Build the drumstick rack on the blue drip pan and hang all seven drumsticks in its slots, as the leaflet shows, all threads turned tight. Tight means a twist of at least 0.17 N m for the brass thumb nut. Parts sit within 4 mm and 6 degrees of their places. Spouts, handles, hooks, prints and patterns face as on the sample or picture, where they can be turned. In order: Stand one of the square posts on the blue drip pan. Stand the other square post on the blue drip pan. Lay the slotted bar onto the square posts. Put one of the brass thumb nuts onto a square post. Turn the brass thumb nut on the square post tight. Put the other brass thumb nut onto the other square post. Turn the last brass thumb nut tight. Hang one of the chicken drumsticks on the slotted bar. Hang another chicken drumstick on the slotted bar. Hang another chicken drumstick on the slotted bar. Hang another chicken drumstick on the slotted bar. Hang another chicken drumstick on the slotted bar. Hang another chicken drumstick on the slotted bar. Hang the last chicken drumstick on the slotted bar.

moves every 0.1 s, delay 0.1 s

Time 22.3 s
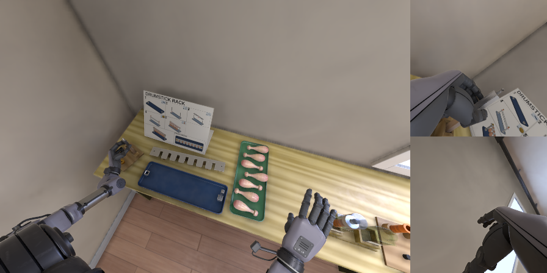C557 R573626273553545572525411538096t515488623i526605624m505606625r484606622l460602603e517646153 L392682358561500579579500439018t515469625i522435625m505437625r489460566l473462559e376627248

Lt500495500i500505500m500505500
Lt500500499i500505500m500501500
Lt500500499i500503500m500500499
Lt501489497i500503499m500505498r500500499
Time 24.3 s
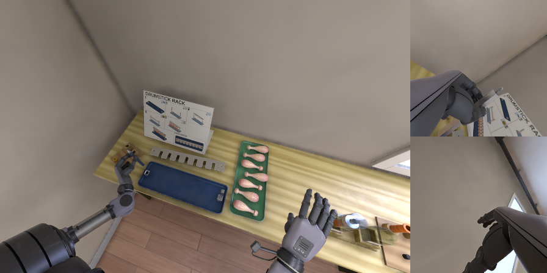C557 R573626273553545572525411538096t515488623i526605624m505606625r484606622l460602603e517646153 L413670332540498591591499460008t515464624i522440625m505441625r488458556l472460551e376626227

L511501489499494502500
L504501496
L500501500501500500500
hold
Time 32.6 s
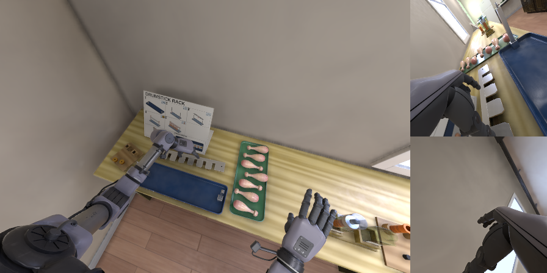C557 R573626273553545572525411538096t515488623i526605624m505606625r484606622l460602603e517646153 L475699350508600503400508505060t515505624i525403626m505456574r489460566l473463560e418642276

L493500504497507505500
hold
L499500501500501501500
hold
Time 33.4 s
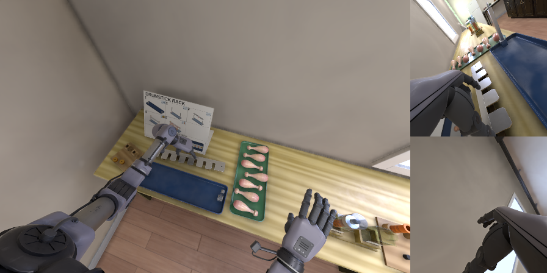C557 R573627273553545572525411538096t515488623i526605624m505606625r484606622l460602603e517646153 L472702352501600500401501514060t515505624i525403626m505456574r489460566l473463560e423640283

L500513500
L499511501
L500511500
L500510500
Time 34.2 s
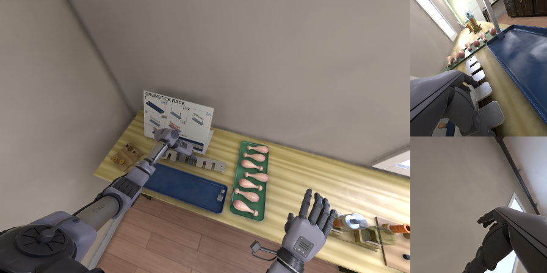C557 R573627273553545572525411538096t515488623i526605624m505606625r484606622l460602603e517646153 L472711352501600500401501514062t515506624i525402626m505456574r489460566l473463560e428639284

hold
Lt500488502i499511502m500500499r500500499l500499499
Lt500475502i498523502m500500497r500500497l500500498
Lt501465501i497532500l500500497
Lt502466500m500500497r500500497
Lm500500497r500500497l500500498
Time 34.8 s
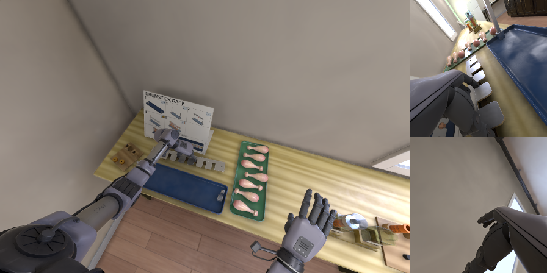C557 R573627273553545572525411538096t515488623i526605624m505606625r484606622l460602603e517646153 L472711352501600500401501514058t514504625i525405626m505456572r489460563l473463557e428640284

Lm500500497l500500498
Li498531499m500500497r500500497l500500498
hold
Lm500500497r500499497l500499498
L500500500
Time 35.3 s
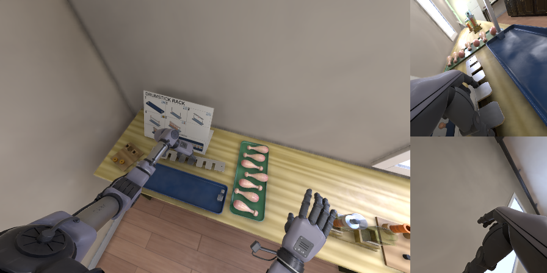C557 R573627273553545572525411538096t515488623i526605624m505606625r484606622l460602603e517646153 L472711352501600500401501513058t514503625i525405626m505456568r489460559l473463555e428640284

L500498500
L500494500t503467500m500500497r500499498l500499498
L500489500
L500483500
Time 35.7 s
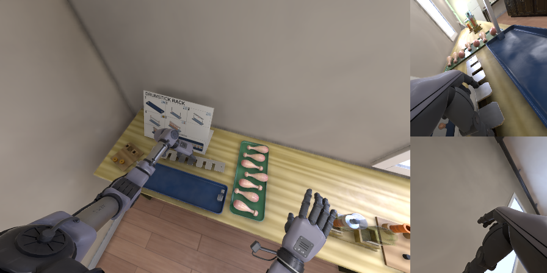C557 R573626273553545572525411538096t515488623i526605624m505606625r484606622l460602603e517646153 L471710351501600500401501514057t513503625i525405626m505456565r488459557l473462553e427640284

L499478499t505467500m500499499r500499499l500499499
L499472496
L499465492500501500500
L499463487
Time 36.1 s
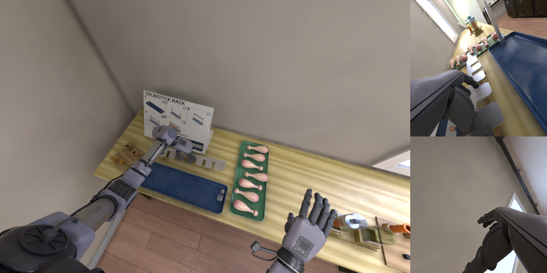C557 R573626273553545572525411538096t515488623i526605624m505606625r484606622l460602603e517646153 L471701350501600500401501514058t513503625i525405626m505455563r488457555l472460551e422640282

L501462482499502500500
L502464477499502500500
L503465475499502499500
L503466474499503499500t505467500
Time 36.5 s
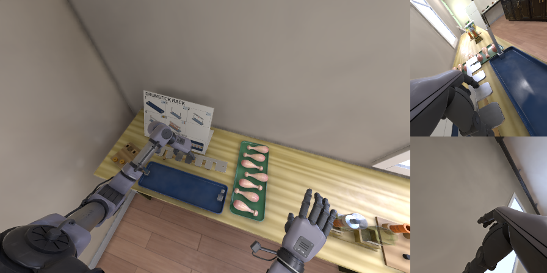C557 R573626273553545572525411538096t515488623i526605624m505606625r484606622l460602603e517646153 L472685343501600500401501516058t513503625i525405626m505455563r488457555l472460551e413640277

L503466474500503500500
L503468474500502500500
L500472473499502500500
L498478476
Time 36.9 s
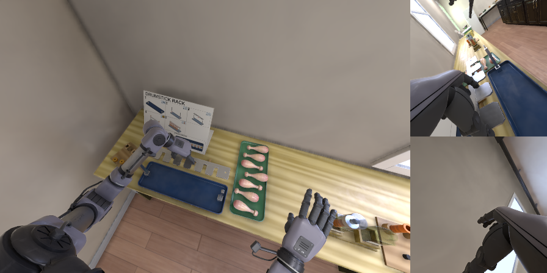C557 R573626273553545572525411538096t515488623i526605624m505606625r484606622l460602603e517646153 L473671331501600501402501519058t514503625i525405626m505455563r488457555l472460551e404639274

L496484479
L496491485
L498495493
hold
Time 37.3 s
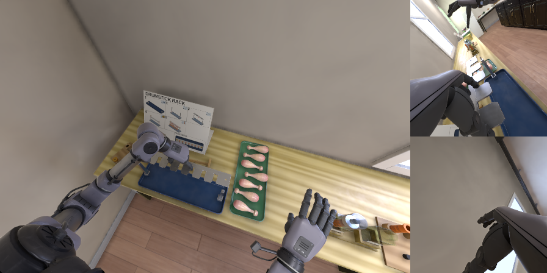C557 R573627273553545572525411538096t515488623i526605624m505606625r484606622l460602603e517646153 L471664321501600500402501521058t514503625i525405626m505455563r488457555l472460551e396635271

hold
hold
hold
L498500494
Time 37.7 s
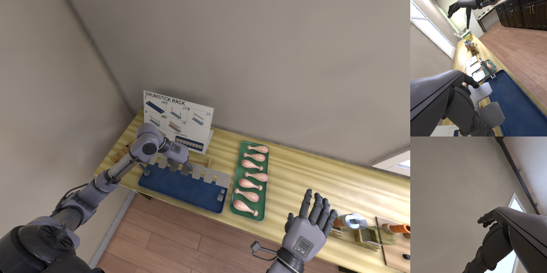C557 R573626273553545572525411538096t515488623i526605624m505606625r484606622l460602603e517646153 L471664321501600500402501521058t514503625i525405626m505455563r488457555l472460551e395635271

L496501488
L495501486499501500500
L495501486
L496501487
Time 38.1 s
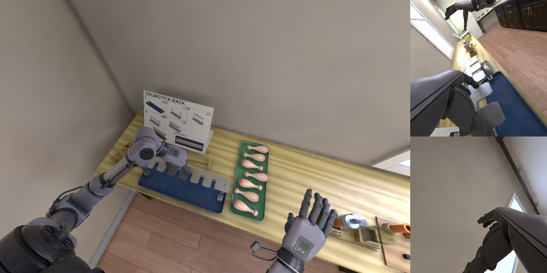C557 R573626273553545572525411538096t515488623i526605624m505606625r484606622l460602603e517646153 L470665316501600499402501522058t514503625i525405626m505455563r488457555l472460551e392634269

L496501488
L498500493
L499499498
hold
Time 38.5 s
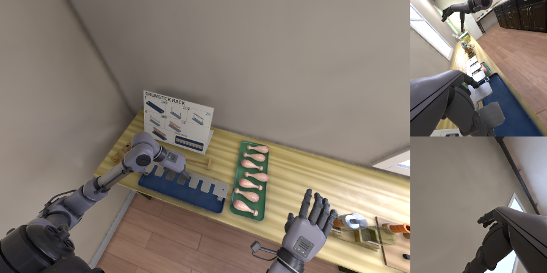C557 R573627273553545572525411538096t515488623i526605624m505606625r484606622l460602603e517646153 L469666312501600499402501522058t514503625i525405626m505455563r488457555l472460551e387632266

hold
hold
L500501500
L500503500
L500504500
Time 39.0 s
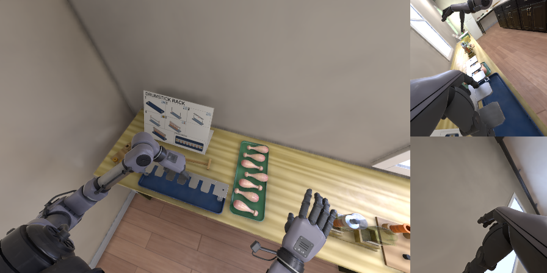C557 R573626273553545572525411538096t515488623i526605624m505606625r484606622l460602603e517646153 L468666312501600499402501522058t514503625i525405626m505455563r488457555l472460551e387632266

L500504501
L500505501
L500504500
L500504500
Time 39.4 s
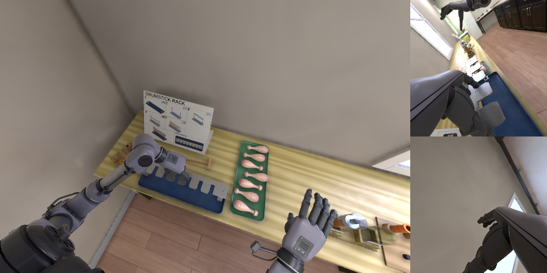C557 R573626273553545572525411538096t515488623i526605624m505606625r484606622l460602603e517646153 L469669312501600499402501522058t514503625i525405626m505455563r488457555l472460551e389634264

L500504500
L500504500
L500502500t505467500
hold
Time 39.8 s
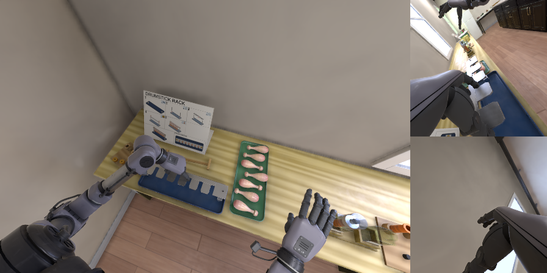C557 R573626273553545572525411538096t515488623i526605624m505606625r484606622l460602603e517646153 L468671312501600499402501522058t514503625i525405626m505455563r488457555l472460551e390635263

hold
L500501501t503480501i498519501
Lt500497501i500503501
L500500500t499500500i500499500
Lt499501500
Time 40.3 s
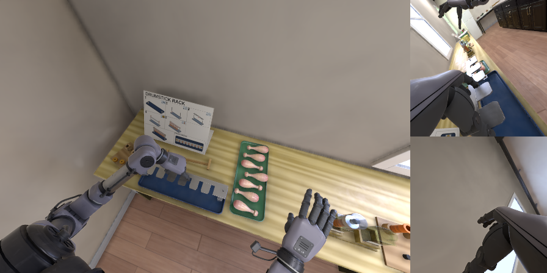C557 R573627273553545572525411538096t515488623i526605624m505606625r484606622l460602603e517646153 L469671312501600499402501522061t515505624i525403626m505455563r488457555l472460551e391635262

hold
Lt500500501i500500501
Lt500501500i500499500
Li500499500
Lt501501500
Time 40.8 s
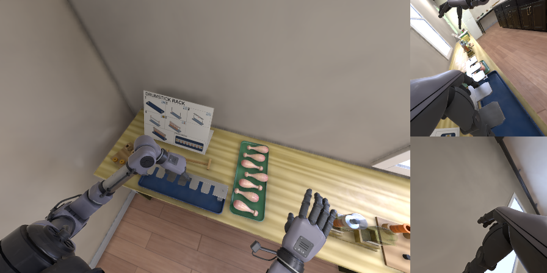C557 R573627273553545572525411538096t515488623i526605624m505606625r484606622l460602603e517646153 L469671312501600499402501522064t514507624i525401626m505455563r488457555l472460551e390635262

Lt501500500
L500498500
L500493500t500499500
L500488500
L500485500m500501504r500501503l500501503
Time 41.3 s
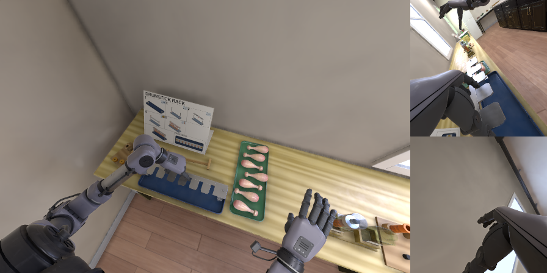C557 R573626273553545572525411538096t515488623i526605624m505606625r484606622l460602603e517646153 L468669312501600499402501522064t515507624i525401626m505455563r488457555l472460551e390635263

L500484500t500501500i500499500m500502507r500503506l501502505
L500484500m500501509r500502508l501502506
L500486500t500501500i500499500r500502506l500501505
L500493501m500499504r500500505
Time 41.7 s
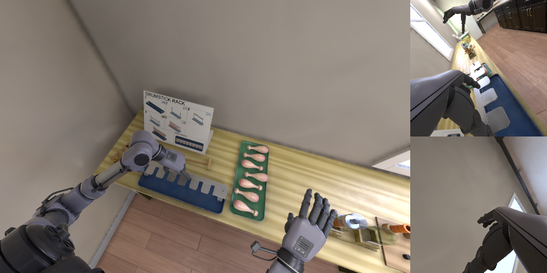C557 R573627273553545572525411538096t515488623i526605624m505606625r484606622l460602603e517646153 L468663312501600499402501522065t515508624i525399626m505457570r489460562l473462557e386630268

L501498500m500500503l500500502
Lm500500502
hold
Li500499500
Lt500501500m500500508
Lt500502499i500497499m500492528
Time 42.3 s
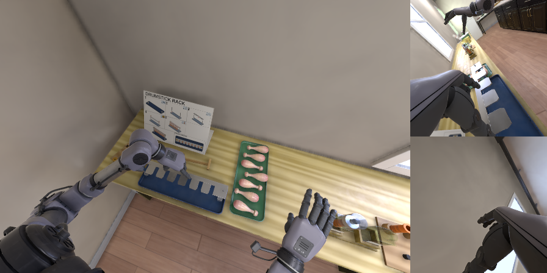C557 R573627273553545572525411538096t515488623i526605624m505606625r484606622l460602603e517646153 L469661312501600499402501522066t515508624i525399626m505457574r489460566l473462559e385629269

Lt500503499i500496498m500465546
Li501495498m500443541
Lm500452524
Lm500470504
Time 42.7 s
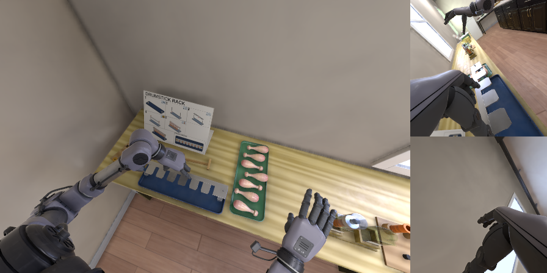C557 R573627273553545572525411538096t515488623i526605624m505606625r484606622l460602603e517646153 L469661312501600499402501522083t515511623i525399626m505427620r489460566l473462559e385629269

Lt500501500m500486500
Lm500492499
hold
L498499503500499501500t501498501i500500499m500504500
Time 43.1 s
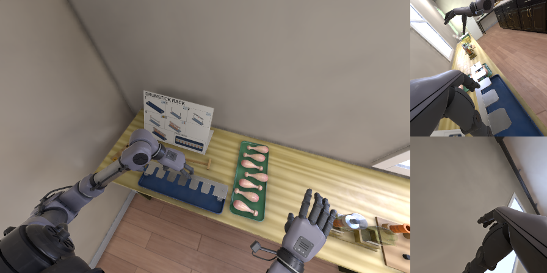C557 R573627273553545572525411538096t515488623i526605624m505606625r484606622l460602603e517646153 L469661312501600499402501522096t515512623i526399626m505395626r489460566l473462559e385629269

L493496509501495504500t500495502i500504500m500508500
L487494516502490507500t500491502i499506500m500511500
L479494523503485511500t500489501i500506499m500511500
L472497528502480514500t500489500m500511500
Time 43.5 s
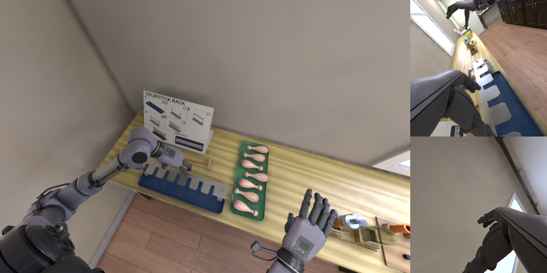C557 R573626273553545572525411538096t515488623i526605624m505606625r484606622l460602603e517646153 L465660316496600500401496514089t515507624i525404627m505401625r489460566l473462559e383626271

L466500531502475515500t500491500i500504499m500511500
L462503532502471515500t500491500i499506500m500511500
L460505530503470514500t500491500i499509500m500511500
L459507530504470513500t500491500i499510500m500511500
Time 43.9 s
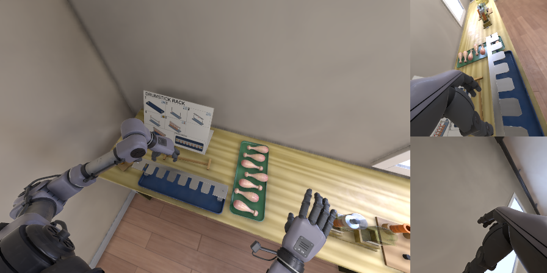C557 R573627273553545572525411538096t515488623i526605624m505606625r484606622l460602603e517646153 L450660328475597497406475478067t515495625i524411626m505415625r489460566l473462559e378619276

L457507529505470512500t500492500i499509500m500505500
L457507528506469511500t500491500i499509500m500505500
L457508526507469509500t500491500i500505500m500504500
L458511522507469507500t500497500i499506500
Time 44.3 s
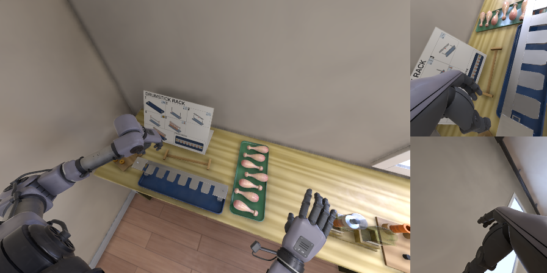C557 R573627273553545572525411538096t515488623i526605624m505606625r484606622l460602603e517646153 L431662341461591488432463437046t515484625i523422626m505425626r489460566l473462559e374613277

L458516519507468506500t500497500
L460521514508469504500t500495499i500505499m500503499
L459526509509468501500t500498500i500501500m500501500
L457529506510468499500t500499500
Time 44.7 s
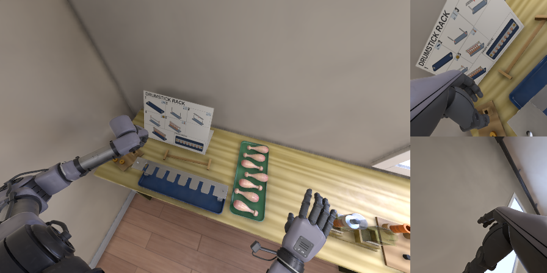C557 R573626273553545572525411538096t515488623i526605624m505606625r484606622l460602603e517646153 L412670350463590478477468408033t515477625i523429625m505429625r489460566l473462559e371611274

L455531503510468498500t500501500i500499500m500499500
L455532500511469497500
L453532499513470496500
L451531497514471494500
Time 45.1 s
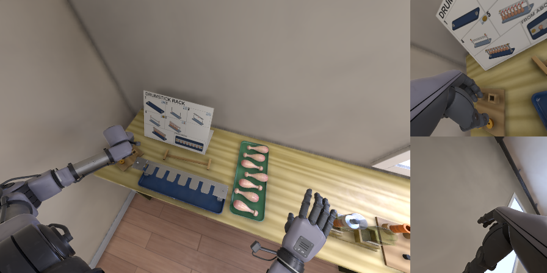C557 R573626273553545572525411538096t515488623i526605624m505606625r484606622l460602603e517646153 L395681351476594477517481403034t515477625i523429626m505429625r489460566l473462559e368609270

L453528495514473493500
L455524494514475493500
L463519494511480493500
L472514495509485494500
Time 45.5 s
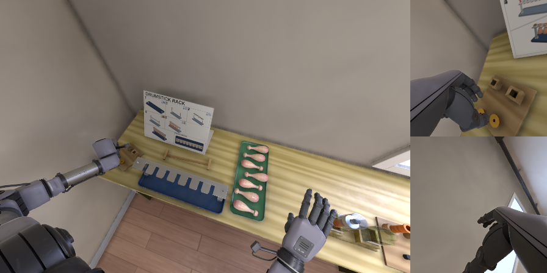C557 R573627273553545572525411538096t515488623i526605624m505606625r484606622l460602603e517646153 L375694350492599491553496416034t515478625i523429625m505429625r489460566l473462559e365608265

L482509496506490496500
L490506497503494498500
L496502499
hold
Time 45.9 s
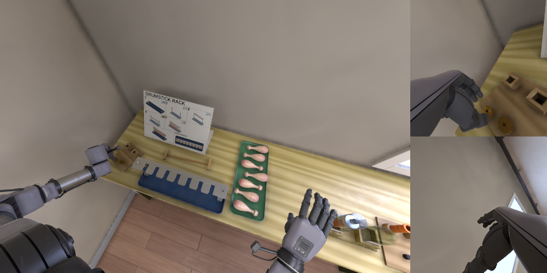C557 R573627273553545572525411538096t515488623i526605624m505606625r484606622l460602603e517646153 L367698348500600499567500425034t515478625i523429625m505429625r489460566l473462559e364607262

L500500500501500500500
L500500500
hold
L500503500
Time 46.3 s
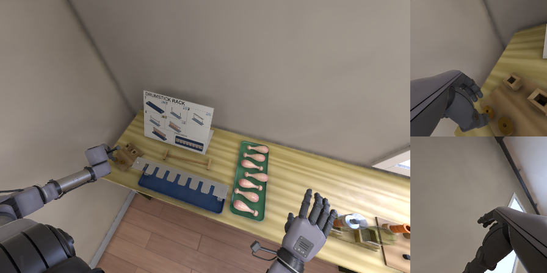C557 R573627273553545572525411538096t515488623i526605624m505606625r484606622l460602603e517646153 L366698348500600500567500426034t515478625i523429625m505429625r489460566l473462559e363607262

L499513499499500500500
L499521498
L500523498
L501517500
